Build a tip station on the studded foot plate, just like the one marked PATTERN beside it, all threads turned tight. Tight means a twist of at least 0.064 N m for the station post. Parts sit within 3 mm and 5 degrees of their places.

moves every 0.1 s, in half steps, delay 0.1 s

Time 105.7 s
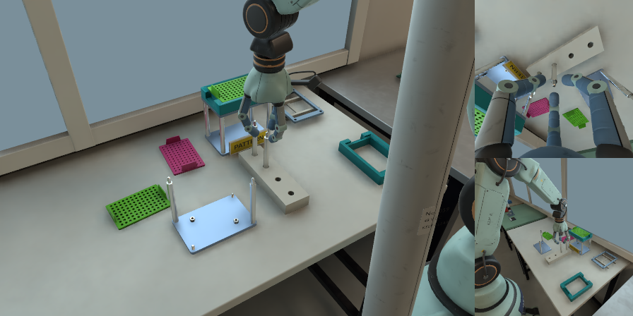C540 R512628425500600500447500415031t500476646i520512646m480512647e561511378

R500532500
R500518500500500500500
hold
hold
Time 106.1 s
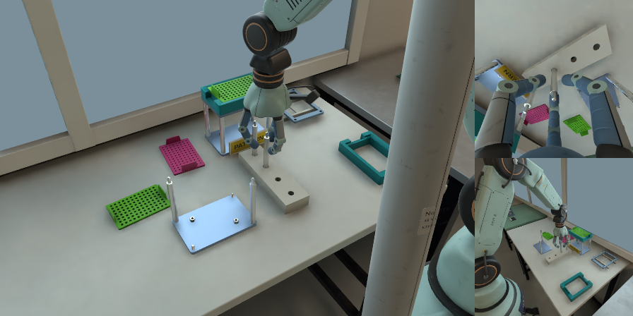C540 R512635425500600500447500415031t500476646i520512646m480512647e558513381

R500500500
Rt500505500i495497500m506496499
Rt500511500i490494500m511493499
Rt500511501i490494500m510494500
Rt500501500i498499499m502498499
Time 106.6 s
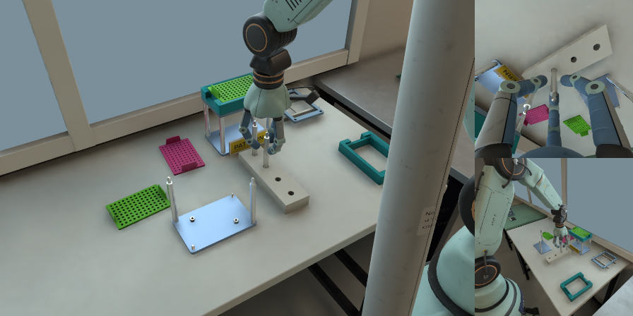C540 R512635425500600500447500415021t500481646i516510647m485509647e558513381

Rt500505497i492496496m507495496
Rt500503499i497498499m503498499
Rt500508497i491495496m508495496
Rt500511495i487492493m513493493
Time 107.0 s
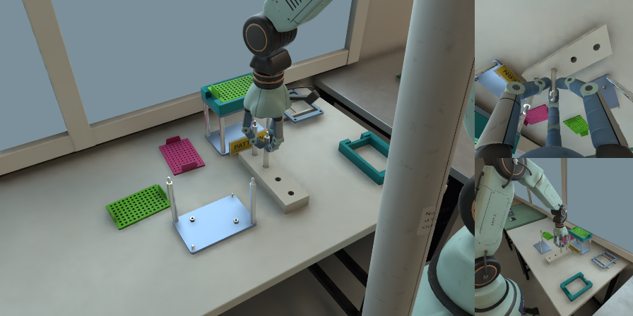C540 R512635425500600500447500415008t500487646i510506646m490505645e558513381

R500498500t500512494i486491491m514492491
R500486500
R500470500
R500456500
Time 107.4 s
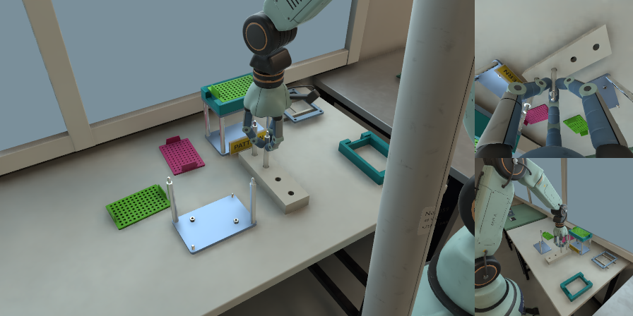C540 R512634425500600500447500415006t500488646i509506646m492505645e558513381

R500452498500498500500m513493492
R492468491500484500500
R484486483500464498500
R471494471500438498500
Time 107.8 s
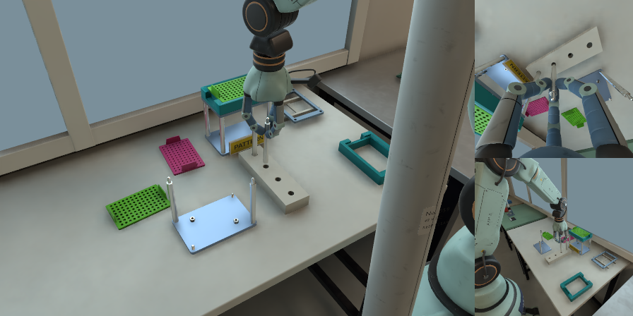C540 R511626424500600500451500413006t500488646i509506646m492505645e561510377

R463498461500416500500
R455504452498400500500
R453510451498396500500
R455512452500398500500
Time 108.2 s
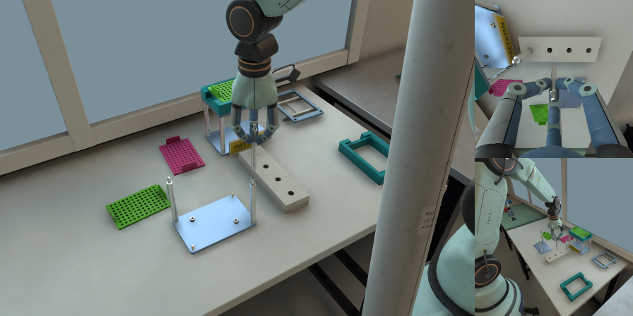C540 R504625416500600500508500400006t500488646i509506646m492505645e559510375

R460512455500406500500
R468508466500428500500
R479506478500454500500
R490502490498476500500
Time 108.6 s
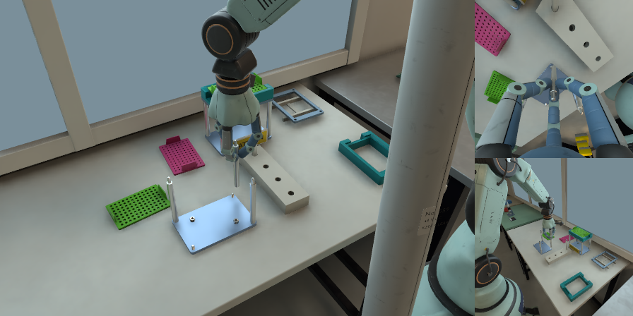C540 R495628407500600500569500427006t500488646i509506646m492505645e554511373

R497500496
R500500500500500502500
hold
R500498500500500500500
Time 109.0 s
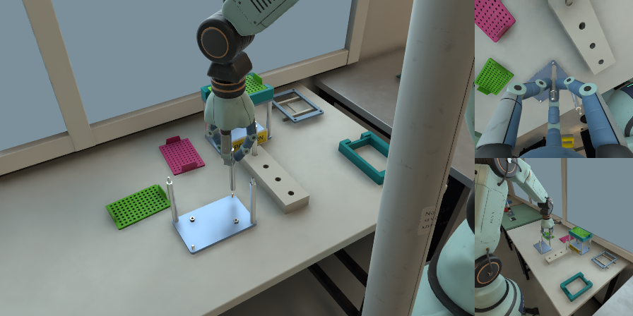C540 R494628405500600500576500435006t500488646i509506646m492505645e553511373

hold
hold
R500508502
R498514502500502500500
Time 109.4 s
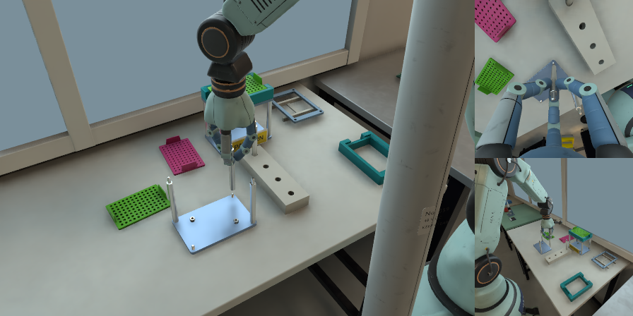C540 R494628405500600500576500435006t500488646i509506646m492505645e553511373

R498516502
R498512502
R500510500
R500510500
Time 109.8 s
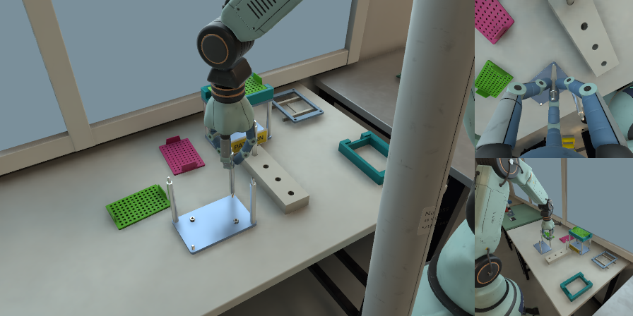C540 R494631406500600500576500435006t500488646i509506646m492505645e551513374

R500510500
R500510500500504500500
R500506498500522500500
R500502500500546500500
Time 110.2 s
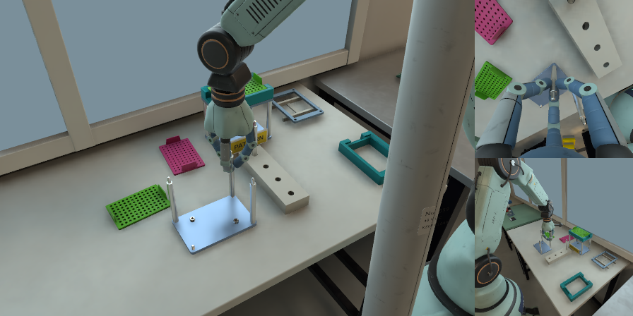C540 R494634406500600500575500434006t500488646i509506646m491505645e550513375

R500500502500578500500
R500500500500602502500
R500500500500614502500
R500500500500614500500m513491492
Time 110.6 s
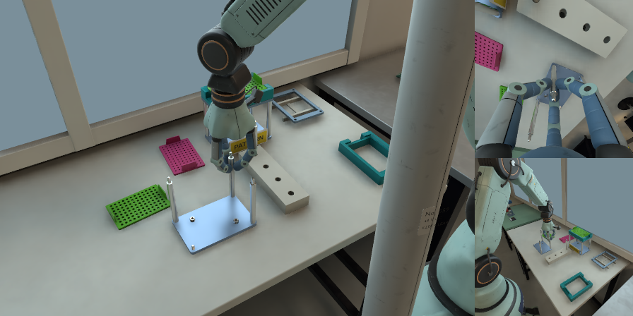C540 R493634406500600500530500405006t500488646i509506646m492506645e550513375

R500500500500614500500
R500500500500614500500
R502500500500614500500
R502500500500616500500
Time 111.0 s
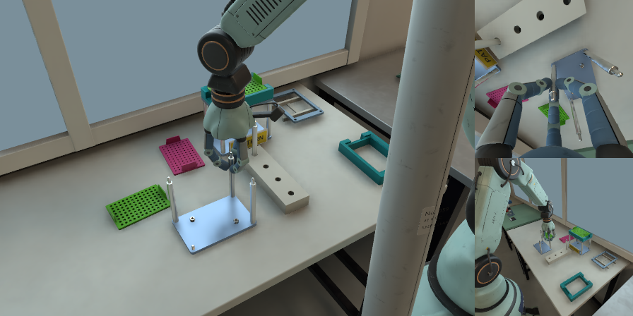C540 R493634406500600500447500415006t500488646i509506645m491505645e550513375

R502500500500616500500
R502500500500616502500
R502500500500616502500
R502500498500614500500
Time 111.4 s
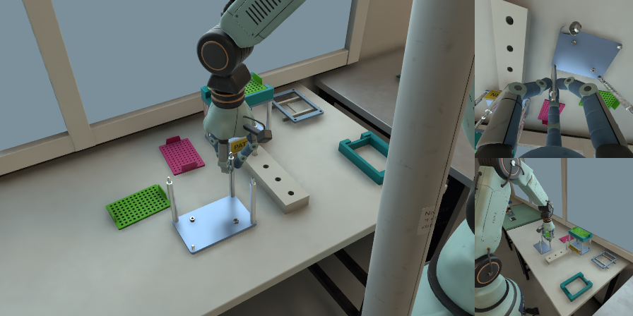C540 R493634406500600500401500486006t500488646i509506645m491505646e550513375

R502500498498616500500
R500500498498616502500
R500500498500616502500
R500500498500614500500
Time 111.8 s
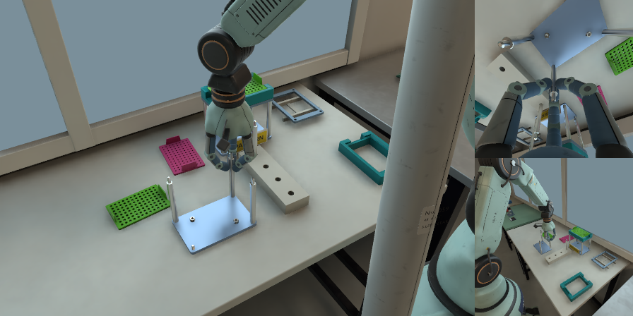C540 R494634406500600500425500566006t500488646i509506645m491505646e550513375

R500500498500612500500
R500500498500614500500
R500500498500614502500
R500500498500614502500
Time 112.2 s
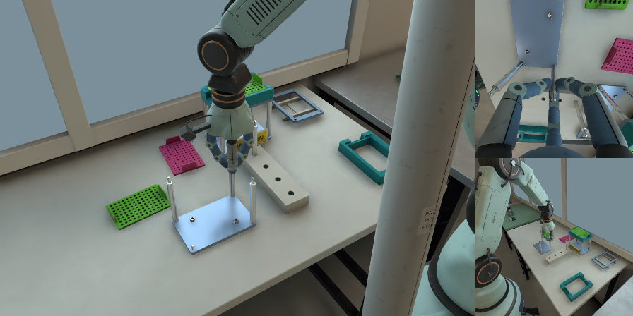C540 R494634406500600500502500600006t500488646i509506646m491505646e550513375

R498500498500616502500
R498500498500614500500
R498500498500616500500
R498500500500616502500
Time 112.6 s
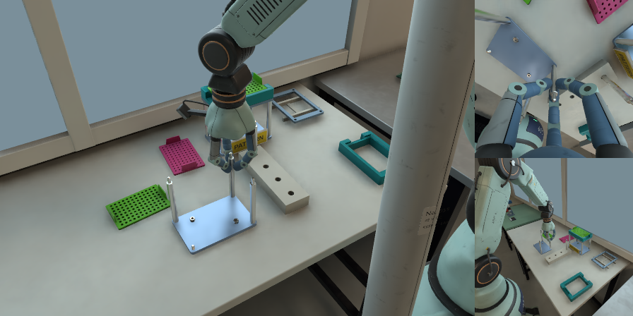C540 R494634406500600500577500564006t500488646i509506646m491505646e550513375

R498498500500614502500
R498498500500608500500
R498500500500566500500
R498500500502524500500
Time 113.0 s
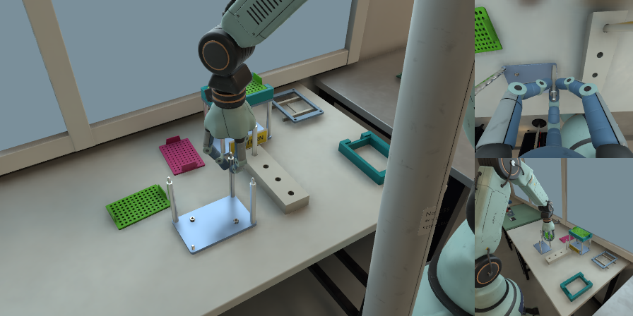C540 R494634406500600499599500485006t500488646i509506646m491505646e550513375

hold
hold
R500500500500496500500t500508497i490492494m510493494
R500500500500492500500t500503499i497497498m504498498
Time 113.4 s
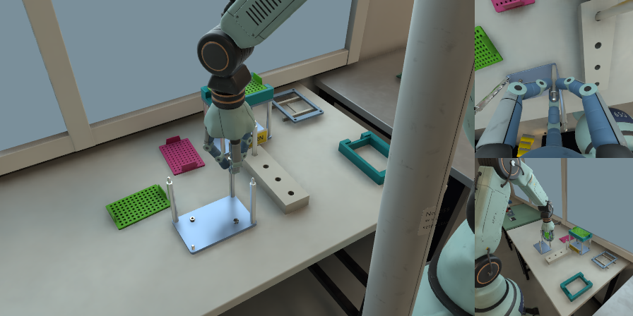C540 R494634406500600500597500474006t500488646i509506646m491505646e550513375

R498500500500474500500t500499500i501501500m499501500
R498500502500452500500t500497500i503502500m497502500
R500500502500422500500t500495500i504502500m496502500
R500500500500398500500t500494500i505502500m494503500
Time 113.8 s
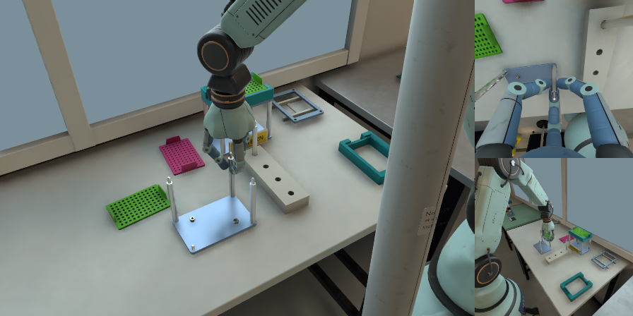C540 R494634406500600500600500493010t500487646i511508646m489506646e550513375

R500500500500388498500t500496500
R500500500500384498500
R500500500498386498500i502500501m498501501
R500500500498384500500
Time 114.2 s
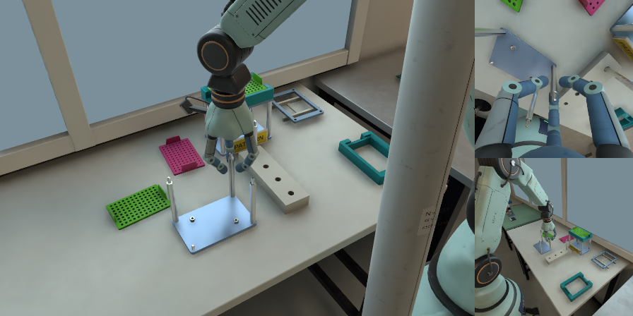C540 R494634406500600500574499567021t500481646i515510646m484509646e550513375

R500500500500384500500
R500500500500386500500
R500500500500386498500
R500500500500386498500
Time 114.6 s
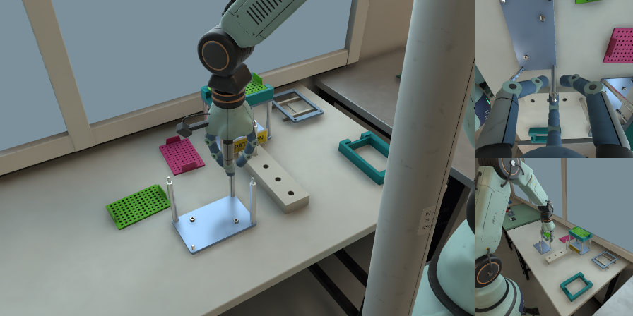C540 R494634406500600500495500600022t500481646i517510647m483510647e550513375

R500500500500386500500
R500500500500388500500
R500500500500384500500
R500500500500384498500
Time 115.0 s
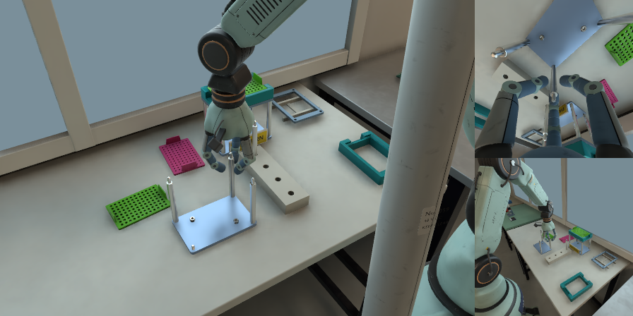C540 R494634406500600500422500562022t500481646i517510647m483510647e550513375

R500500500500384498500
R500500500500386500500
R500500500500386500500
R500500500500386498500
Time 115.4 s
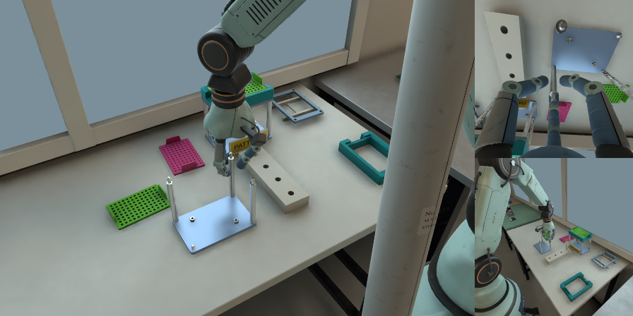C540 R493634406500600500402500480022t500481646i517510647m483510647e550513375

R500500500500386498500
R500500500500386500500
R500500500500386500500
R500500500500384500500
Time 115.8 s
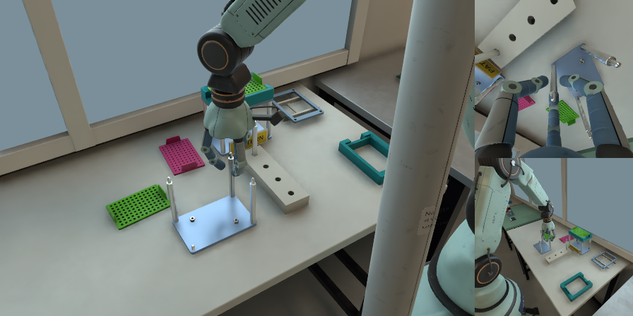C540 R494634406500600500451500413022t500481646i517510647m483510647e550513375

R500500500500386500500
R500500500500384500500
R500500500500384500500
R500500500500392500500
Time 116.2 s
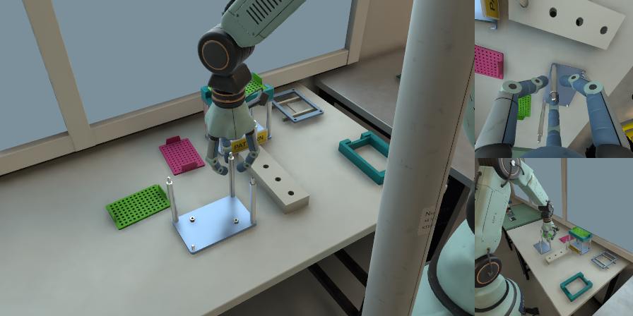C540 R494634406500600500535500406022t500481646i517510647m483510647e550513375

R500500500502434500500
R500500500502476500500
hold
hold
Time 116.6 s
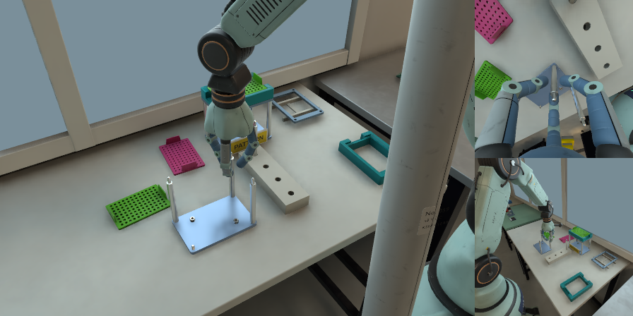C540 R493634406500600500577500436022t500481646i517510647m483510647e550513375

Rt500504501i495497500m505497500
R500500500500502500500
R500500500500504500500t500505500i495497499m505497499
Rt500506499i495497499m505497499
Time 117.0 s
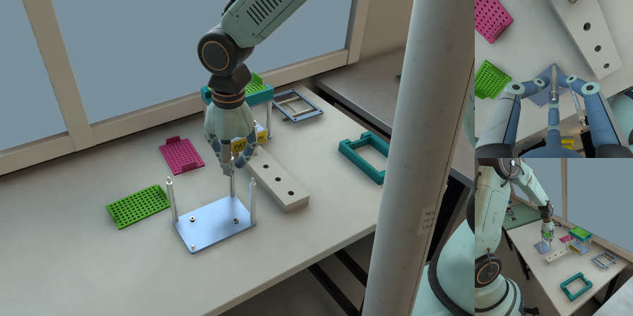C540 R494634406500600500577500436015t500484647i513508647m487508647e550513375

R500500500500504500500t500504498i495497498m505497498
R500500500500514500500t500507497i490494495m509495495
R500500500500554500500t500509495i487493492m512493493
R500500500500594500500
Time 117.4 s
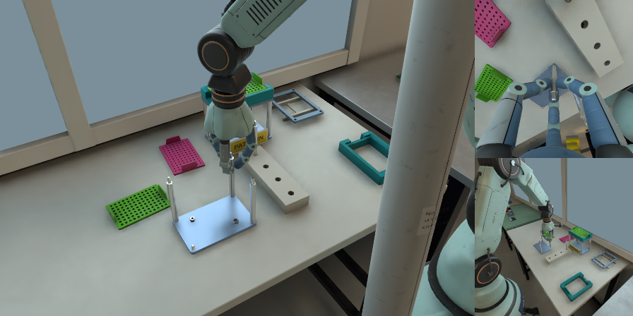C540 R494634406500600500569500428008t500488646i510506646m490506646e550513375

R500500500500614500500t500509495i487493492m512493493
R500500500500620502500t500510495i486493492m512492492
R500500500500620502500
R500498500500620502500
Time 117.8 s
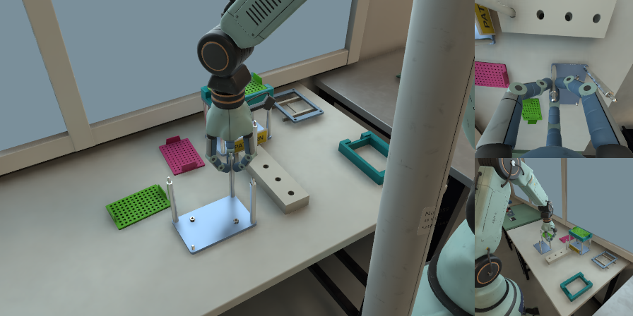C540 R493634406500600500492500400006t500489646i510505646m491506645e550513375

R500498500500618500500
R500500500500616500500
R500498500500616502500
R502498500500618502500
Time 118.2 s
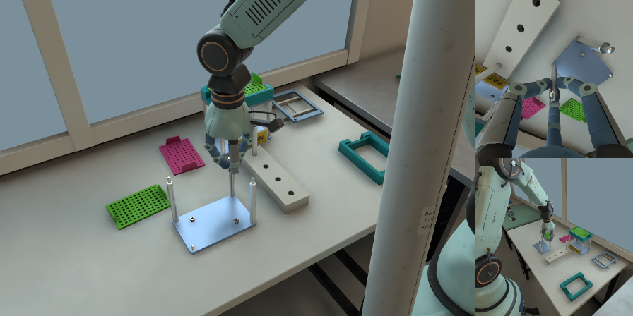C540 R493634406500600500418500443006t500489646i510505646m491506645e550514375

R502498500498620500500i485495492m511491493
R500498498498620500500
R500498498500618502500
R500498500502616502500
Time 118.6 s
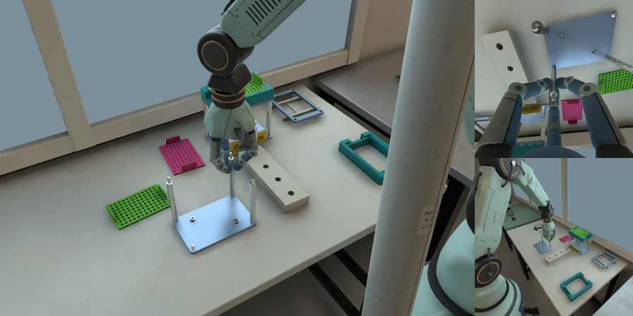C540 R494634406500600500404500529006t500489646i510505646m491506646e550514375

R500498500500618500500
R500498500500620500500
R500498500500620502500
R500498498500616502500
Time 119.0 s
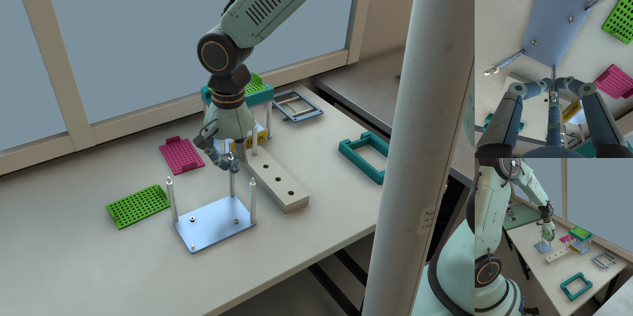C540 R494634406500600500462500593006t500489646i510505646m491506646e550514375

R500498500500620502500
R500498500500620500500
R500498500500618500500
R500498500500618502500
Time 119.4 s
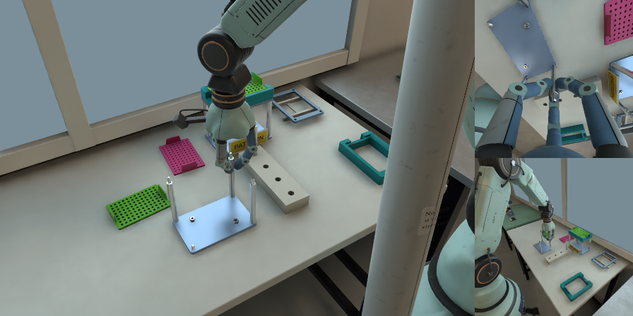C540 R494634406500600500548500588006t500489646i510505646m491506646e550513375

R500498500500618502500
R500498500500618500500t500509495m511490491
R500498500500620500500
R500498500500610500500
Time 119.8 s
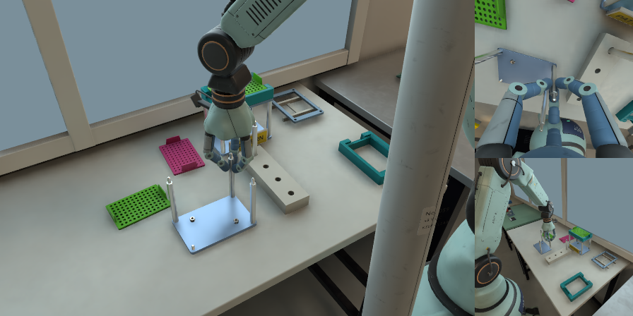C540 R494634406500600500598500518006t500489646i510505646m491506646e550514375

R500498500500568500500
R500498500500524500500
hold
hold
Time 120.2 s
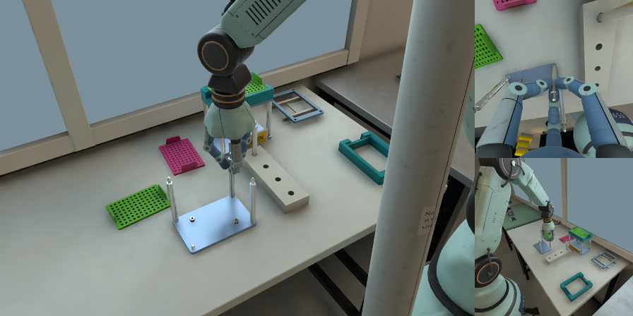C540 R494634406500600499597500476006t500489646i510505646m490505645e550514375

hold
hold
R500496500
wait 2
R500496500502498500500t500505498i492497496m506495497
R500496500500492500500t500499500i499500500m501500500
R500496498500476500500t500498500i502501500m498501500
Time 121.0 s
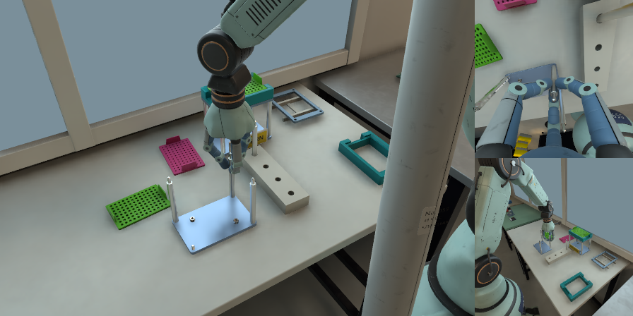C540 R494634406500600500597500478007t500488646i510505646m490506646e550514375

R500498500500454500500t500496500i503502500m497502500
R500498500500422500500t500496499i504502499m496502499
R500500500500400500500t500497500
R500500500500388500500t500497500i503502500m497502500
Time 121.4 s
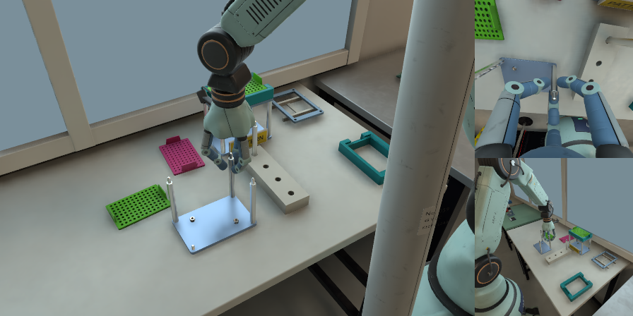C540 R493633406500600500597500522015t500484646i513507646m487507646e550513375

R500500500500388498500t500498501
R500500500500386498500t500498501i502501501m498501501
R500500500500384500500
R500500500500386500500
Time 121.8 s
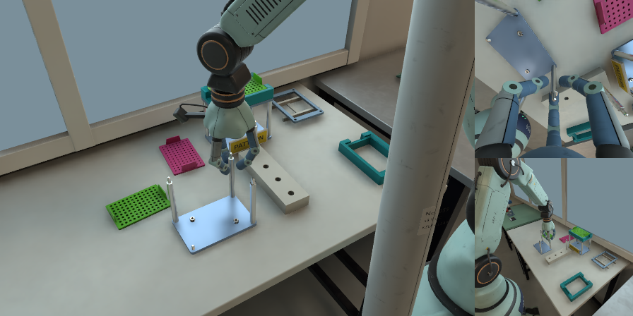C540 R493633406500600500547500588021t500481646i516509646m484509646e550513375

R500500500500386498500
R500500500500386498500
R500500500500386498500
R500500500500386500500
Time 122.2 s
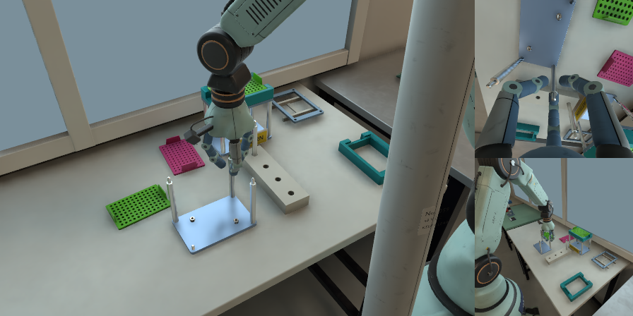C540 R493633406500600500464500593021t500481647i516509647m484509646e550513375

R500500500498388500500
R500500500500384498500
R500500500500386498500
R500500500500388500500
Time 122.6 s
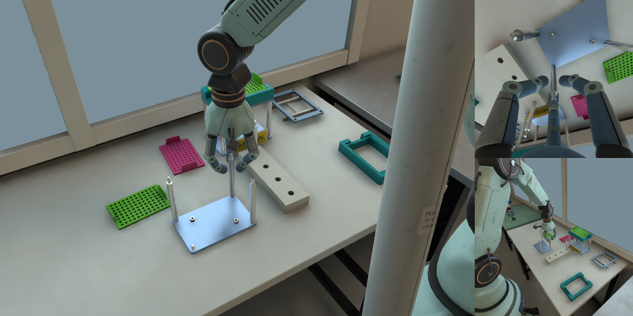C540 R493633406500600500405500533021t500481647i516509647m484509646e550513375

R500500500500388500500
R500500500500388498500
R500500500500388498500
R500500500500386500500
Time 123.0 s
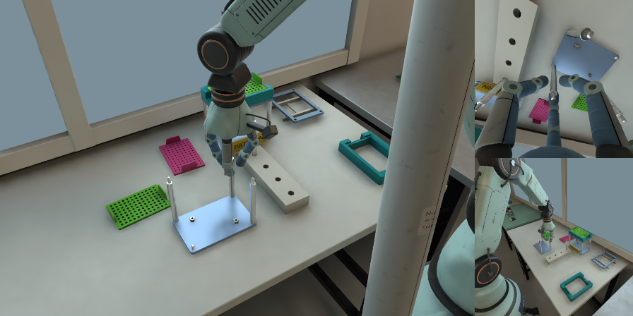C540 R493633406500600500413500450021t500481647i516509647m484509646e550513375

R500500500500386500500
R500500500500386500500
R500500500500386500500
R500500500500388500500
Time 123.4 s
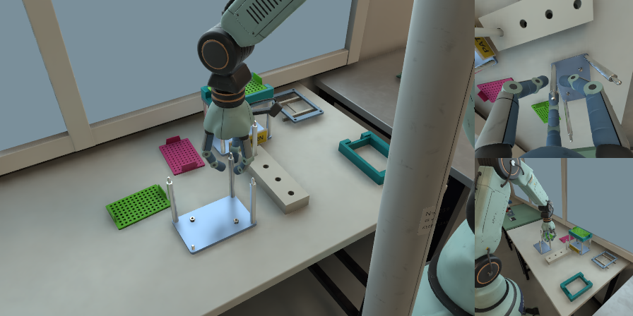C540 R493633406500600500480500402021t500481647i516509647m484509646e550513375

R500500500500384500500
R500500500502386500500
R500500500502396500500
R500500500500434498500
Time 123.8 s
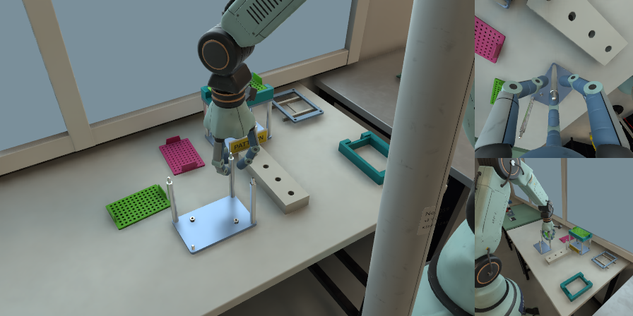C540 R493633406500600500561500421021t500481647i516509647m484509646e551513375

hold
R500500500500496500500
hold
hold
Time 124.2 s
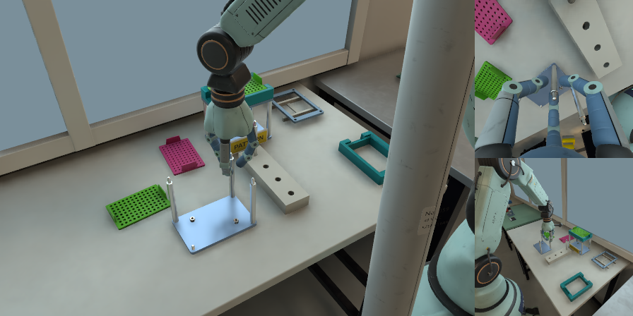C540 R493633406500600500576500435021t500481647i516509647m484509646e550513375

hold
hold
R500502500
hold
R500502500
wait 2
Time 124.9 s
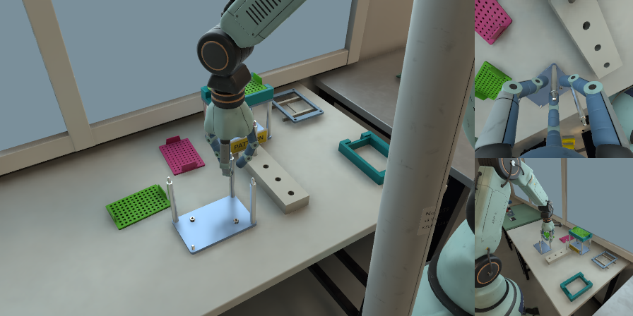C540 R493634406500600500576500435021t500481647i516509647m484509646e550513375

hold
Rt500505500i495498500m504498500
R500500500500502500500
Rt500505500i495497500
R500500500500504500500t500505500i495497500m504498500
R500500500500504500500m504498500
